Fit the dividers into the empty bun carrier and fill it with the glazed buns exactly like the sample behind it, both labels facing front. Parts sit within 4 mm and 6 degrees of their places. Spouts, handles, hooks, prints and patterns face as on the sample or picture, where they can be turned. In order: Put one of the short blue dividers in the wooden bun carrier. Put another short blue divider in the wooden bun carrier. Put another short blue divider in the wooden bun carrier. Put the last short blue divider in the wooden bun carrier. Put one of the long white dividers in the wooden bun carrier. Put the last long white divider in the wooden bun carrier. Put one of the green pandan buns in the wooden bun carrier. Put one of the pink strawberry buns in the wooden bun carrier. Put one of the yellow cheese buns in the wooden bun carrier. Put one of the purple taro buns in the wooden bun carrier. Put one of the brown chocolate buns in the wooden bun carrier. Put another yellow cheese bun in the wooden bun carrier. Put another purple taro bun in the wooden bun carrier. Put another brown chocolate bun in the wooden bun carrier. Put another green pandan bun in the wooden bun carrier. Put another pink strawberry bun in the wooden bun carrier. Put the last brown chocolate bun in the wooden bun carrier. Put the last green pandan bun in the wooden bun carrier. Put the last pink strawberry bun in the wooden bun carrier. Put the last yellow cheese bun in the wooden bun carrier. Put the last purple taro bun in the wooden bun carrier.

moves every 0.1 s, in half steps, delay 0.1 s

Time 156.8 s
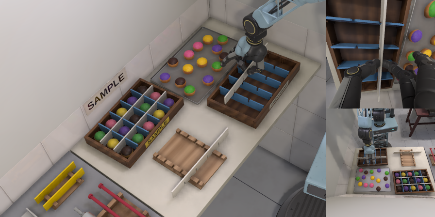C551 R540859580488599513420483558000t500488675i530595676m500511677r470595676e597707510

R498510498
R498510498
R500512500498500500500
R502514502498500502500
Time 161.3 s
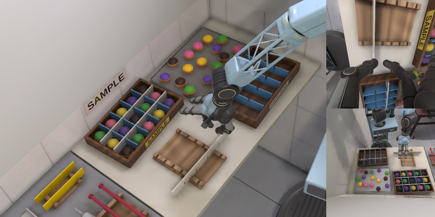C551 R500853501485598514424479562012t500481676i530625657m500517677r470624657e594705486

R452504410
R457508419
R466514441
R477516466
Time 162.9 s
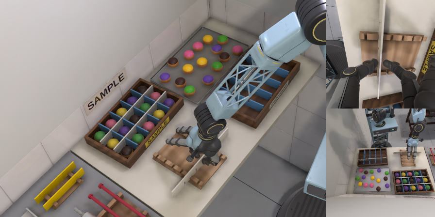C551 R489868483484598513424479562012t500481676i530625657m500517677r470624657e574711481

R500506498
hold
hold
R500500500t500502500
R500502500t500505500m500496500
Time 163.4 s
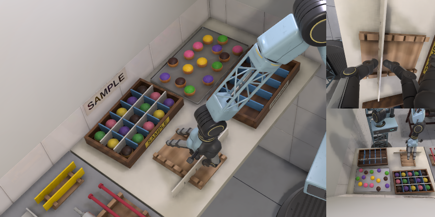C551 R489868483484598513424479562012t500481676i530625657m500517677r470624657e573712481

hold
Rt500505500
R502500500t500505500m500496500
Rt500505500m500496500
Rt500501500m500499500
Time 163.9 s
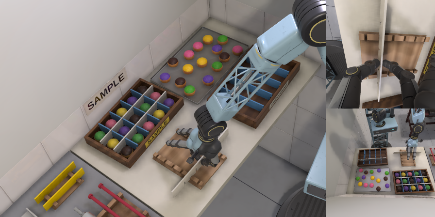C551 R489869483484598513424479562003t500487676i530625657m500513678r470624657e573712480

R500498502t500505497i500497503m500492496r500497502
R500484502t500509495i500493506m500484492r500493506
R500462500t500513493m500479489r500493506
R502432502i500492506m500480491r500492506
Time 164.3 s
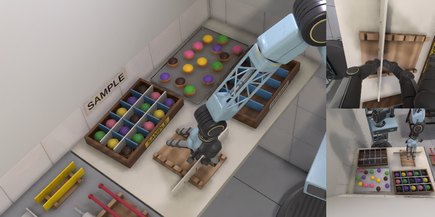C551 R489866483484598513424479562000t500488675i530621660m500512677r470620660e576710481

R508416510i500492506r500492506
R528424539i500492506r500492506
R551446567i500492505r500492505
R563470584i500492505r500492505
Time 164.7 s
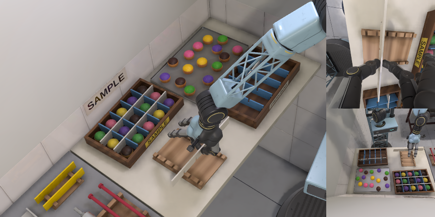C551 R493851489483598513424479561000t500489675i530612667m500511677r470611667e592705484

R568486589500500498500i500492505r500492505
R568496591501498496500i500492505r500492505
R568500591i500492504r500492504
R568500589500498498500
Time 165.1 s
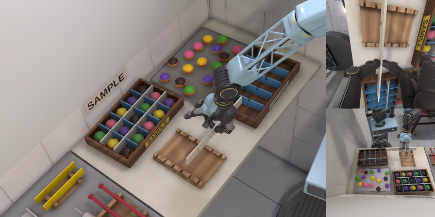C551 R507848508484598513423480561000t500489675i530602673m500511677r470602673e604702487

R568498589
R568498589i500496502r500496501
R568500589503498497500
R568500591
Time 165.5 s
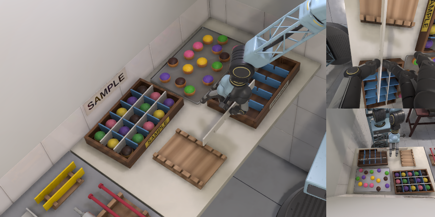C551 R520848525484598513423480560000t500489675i530598675m500511677r470597675e610701488

R568498591
R568498589500498498500
R567500588
R567500588
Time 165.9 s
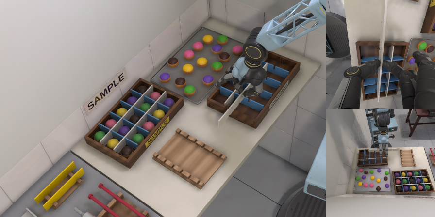C551 R536848546485598513421481558000t500489675i530595676m500511677r470594676e616701489

R567502588503500497500
R563510584
R555520574
R537526547
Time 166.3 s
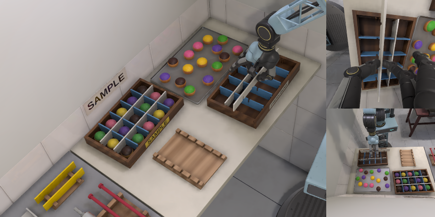C551 R550850565486598513421481558000t500489675i530595676m500511677r470594676e614702494

R516528522
R503520505
R500510500
R500502500500498500500
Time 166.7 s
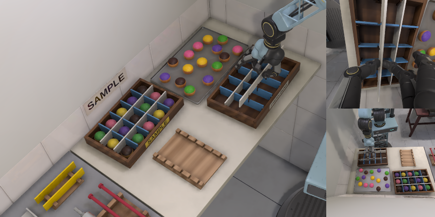C551 R553854570487598514421481558000t500489675i530595677m500511677r470594676e610702497

R500500500
R500500500500500500500
hold
hold
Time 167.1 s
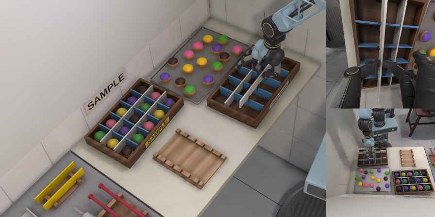C551 R554855570487598513420481557000t500489675i530595677m500511677r470594676e610702497

hold
R498504500499500496500
R498508498498500491500
R498510500
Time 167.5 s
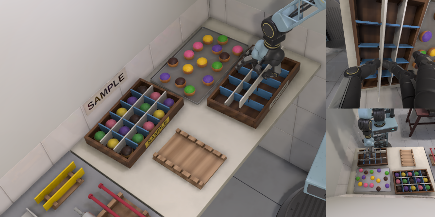C551 R553855569489599513420483558000t500489675i530595677m500511677r470594676e608703498

R500510498
R502512498
R500514500
R500512500
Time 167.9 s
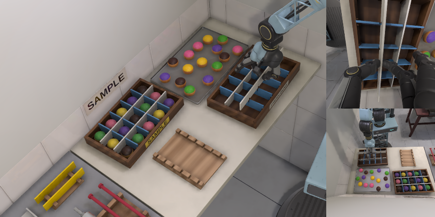C551 R553858569491599513420485558000t500489675i530595677m500511677r470594676e606703500

R500510500
R498510498
R497510497
R498510498
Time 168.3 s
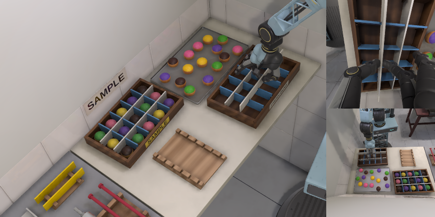C551 R553860569491599513420485558000t500489675i530595677m500511677r470594676e604704501

R500510500498500502500
R502514502
R502516502498500502500
R502518500498500502500
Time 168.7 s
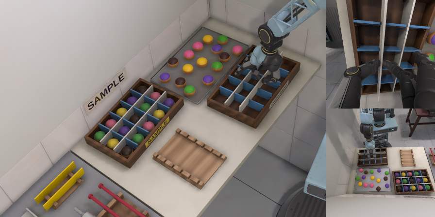C551 R553863569490599511420485558000t500489675i530595677m500511677r470594676e602704503

R502518500498500502500
R500520502
R500518500
R500514500
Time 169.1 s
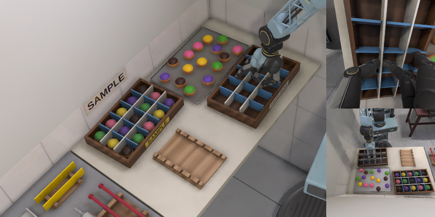C551 R553867569489599510420485558000t500489675i530595676m500511677r470594676e599706506

R500508500
R500508500
hold
hold
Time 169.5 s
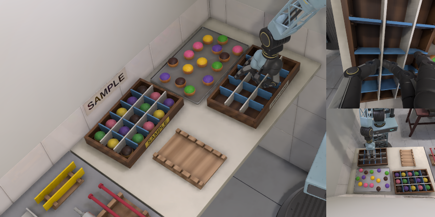C551 R553868569488599511420484558000t500489675i530597675m500511677r470594676e599706507

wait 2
R500502500t500506498i500499501m500490496
Rt500499500i500500501m500499500
R500502500i500499500m500501500
Ri500499500
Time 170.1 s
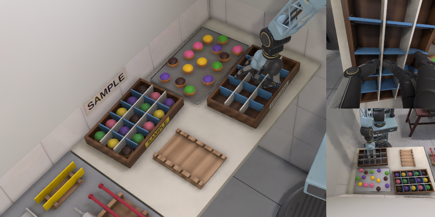C551 R553868569488599511420484558001t500487675i530599675m500512677r470594676e599706507

Rt500500499m500501499
Rt500499500i500501500r500502499
Rt500496500i500502499m500503500r500505498
R500498500i500502499m500502500
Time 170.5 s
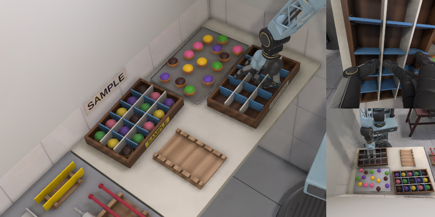C551 R553868569488599511420484558004t500486675i530600674m500513677r470595675e599706507

R500484500t500494500i500505497m500505500r500508496
R500466502t500491500i500516490m500508500r500517490
R495446515500504500500t500489500i500517489m500511501r500520488
R484436535498506500500t500487500i500516489m500513501r500517489
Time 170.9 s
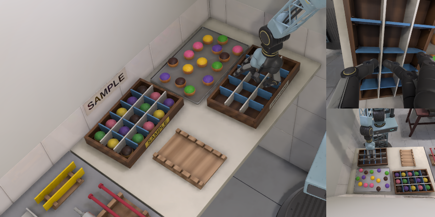C551 R553864570489599510420485558017t500479675i530610669m500519677r470608669e603704503

R471452565498512498500t500487501i500510492m500513501r500511492
R459476591498518498500t500487500i500507494m500513500r500506495
R455494603497522497500t500487500m500512500r500504496
R457500603498522500500t500488500m500510500
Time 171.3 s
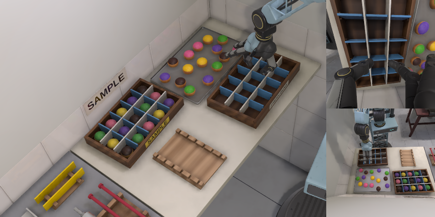C551 R546855585491599510427487567046t500465676i530623659m500534678r470623658e596707510

R455500601498522500500t500492500i500501499r500501498
R455500601498522500500r500503497
R455500603500520500500r500503497
R457500601500520500500r500503497
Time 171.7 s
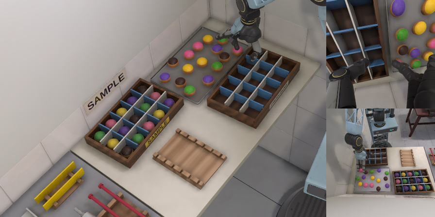C551 R537855607494599508438490578063t500456676i530624657m500542678r470620661e582715523

R455500601500522500500
R455502603498522500500r500503497
R455504603498520500500r500503497
R458508599500520500500r500503497
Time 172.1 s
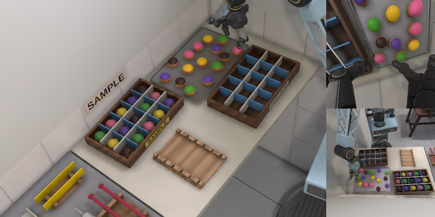C551 R527855628496600507452492587063t500456676i530624657m500542678r470618663e571727537

R463524586502514500500r500504497
R471540567502508500500
R483544539
R493536513r500505496
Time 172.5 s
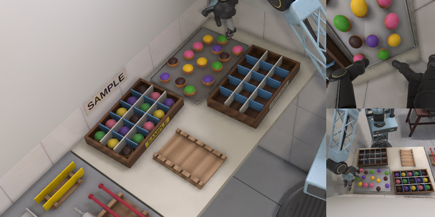C551 R520861645498600506460493591063t500456676i530624657m500542678r470619662e563739548

R500518498502500502500r500505496
Rr500504496
hold
Rr500503497
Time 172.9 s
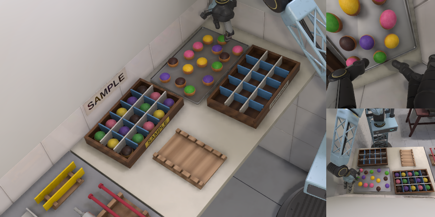C551 R519865646497600507460492591063t500456676i530624657m500542678r470622659e563740549

R500500500
hold
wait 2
R500510502t500503500m500497500r500502498
R500520502t500505500m500495500
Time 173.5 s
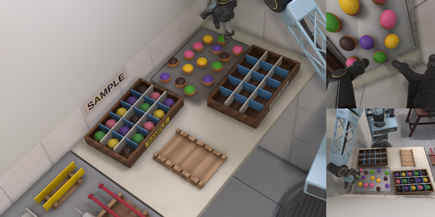C551 R519865646497600507460492591063t500456676i530624657m500542678r470622659e563740549

R500532502
R502538502t500505500m500495500
R502534502t500505500m500495500
R500522500t500505500m500495500
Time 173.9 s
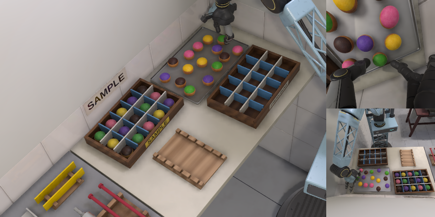C551 R519872646497600507460492591053t500460676i530624657m500537678r470621660e561743552

R498510498t500505500m500495500
Rt500505500m500495500
R500500500t500505500m500495500
Rt500501500m500499500
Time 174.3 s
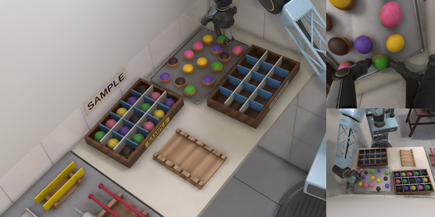C551 R519874646497600507460492591042t500466676i530624657m500532678r470621660e561744552

Rt500502499i500498502m500496499r500502498
R500498500t500502499i500494505r500499500
R500488500t500504499i500493506m500494498r500498502
R500474500m500495499r500498501
R500460500i500494504
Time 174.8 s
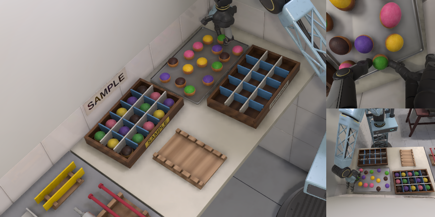C551 R519871646497600507460492591041t500466676i530618662m500530678r470617664e561742551

R500452500r500500499
R500456500i500496503r500502498
R500470500i500496503
R500488500
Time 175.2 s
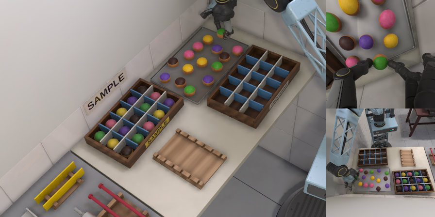C551 R519863646496600507460492591040t500467676i530613666m500530678r470611668e563739549

hold
hold
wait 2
R500484500
R499468494
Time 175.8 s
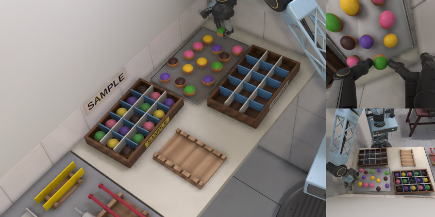C551 R519862646497600507460492591039t500467676i530611668m500530678r470611668e564739548

R497456467500504500500
R496460436500506498500
R491472410500508498500
R492488398498510500500
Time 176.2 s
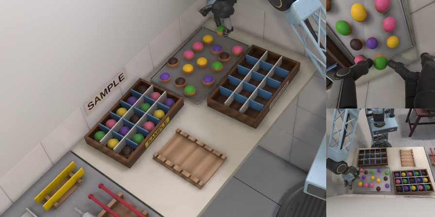C551 R519854637497600508463492592039t500467676i530611668m500529678r470611668e566730538

R491498393498510500500
R491500393498510500500
R491498392498510498500
R493498394497510497500
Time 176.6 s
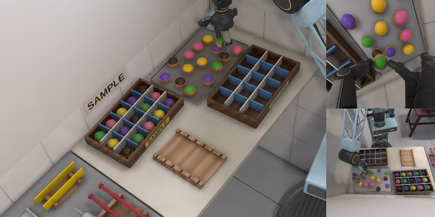C551 R517853614497600507470492595039t500467676i530611668m500529678r470611668e568722523

R491500393496510499500
R489500393498510500500
R491500393498510500500
R491500393498510500500
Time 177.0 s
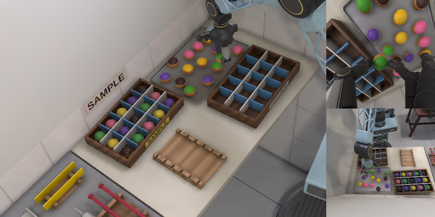C551 R515853591498600506477493597038t500467676i530611668m500529678r470611668e572716510

R491500393498510500500
R491500393498508500500
R491508402498506500500
R494516415
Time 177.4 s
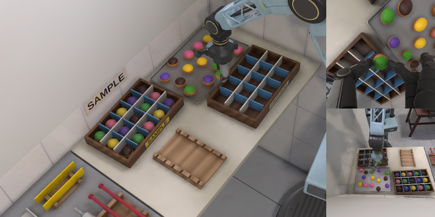C551 R513854568499600506484494599038t500467676i530611668m500529678r470611668e577711500

R494520441
R499520469
R498514489
R500506498498500500500
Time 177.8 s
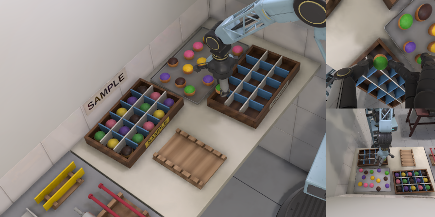C551 R512858557499600506485494599038t500467676i530611668m500529678r470611668e577711497

hold
hold
hold
hold
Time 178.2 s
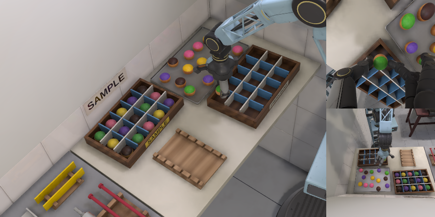C551 R512858557499600505485495599038t500467676i530611668m500529678r470611668e577711497

R498514502t500501500m500498500r500503498
R495528503t500499500m500499500r500501500
R496528501m500501500
R500516500t500499500
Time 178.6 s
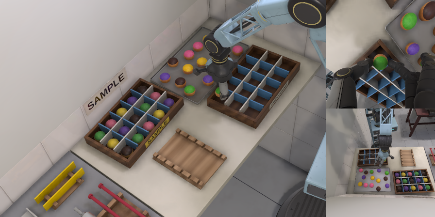C551 R512862558499600505485495599039t500467676i530611668m500530678r470611668e574713499

Rt500499500m500502500r500498501
R500498500t500497500i500503498m500504500r500502499
R498486502506500501500i500508494r500508494
R499476506514500501500i500511492r500511491
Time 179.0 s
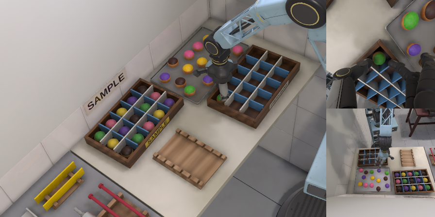C551 R512862558499600507485493599045t500465676i530613666m500533678r470613666e574712498

R499480516524500503500i500510492r500510492
R496488528530500505500r500507494
R495494530528500504500i500503497r500504496
R494496525524500503500i500504496
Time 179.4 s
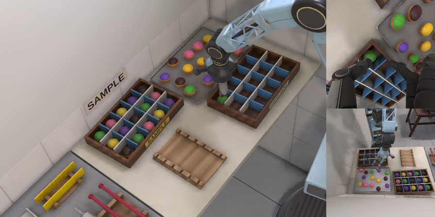C551 R511859562496597522485477596047t500464676i530621661m500534678r470623658e576711493

R497498516r500503497
hold
R502500502502500500500r500505496
Rr500505496
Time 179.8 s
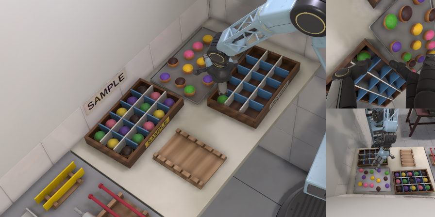C551 R510859565495595530486469594047t500464676i530621661m500534678r470622660e574711489

hold
Rr500501499
Rr500501499
hold
Rt500498500m500502500
R508504493t500495500m500506500
R513508488t500492500m500509500
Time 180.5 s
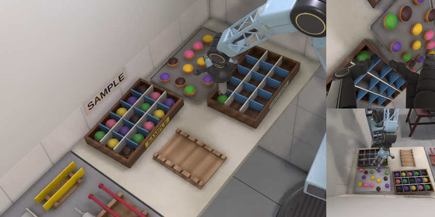C551 R511859565495595531486469594048t500463676i530621661m500535678r470623658e574711488

R512510490m500507500
R507512495
R503514497
R500512498
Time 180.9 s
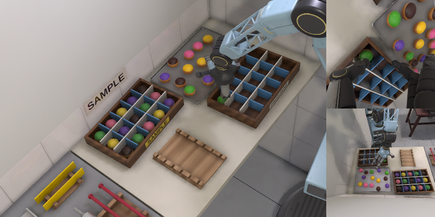C551 R513861563495595531485469594062t500456676i530621661m500542678r470623658e574712488

R497506503
R496502509
R496500509
R496500507
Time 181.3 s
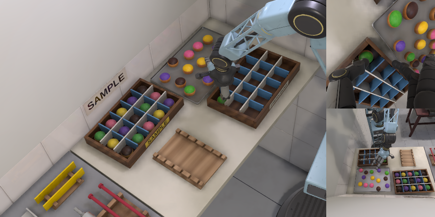C551 R512862564495595530486469594063t500456676i530621661m500542678r470623658e572712489

R497500505t500499500
hold
hold
hold
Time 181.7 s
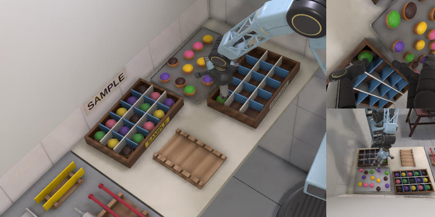C551 R511862565495595530486469594063t500456676i530621661m500542678r470623658e572712489

R497484503
R495470511500502500500
R485466531498510500500
R475472550496520501500
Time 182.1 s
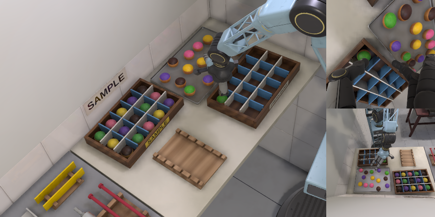C551 R510857568496595530488470595063t500455676i530621661m500542678r470623658e573712490

R471482555495528503500
R477492550495534503500
R478498546495536503500e450528514
R476500546495536503500
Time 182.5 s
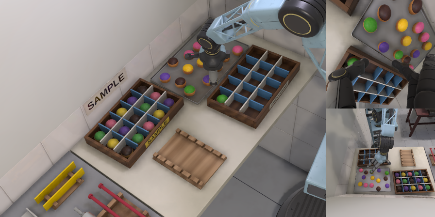C551 R504855579501596526512474596063t500455676i530621661m500542678r470623658e565717494

R478500546495536505500
R478500546495536505500
R478500546497536505500
R478500546497536505500
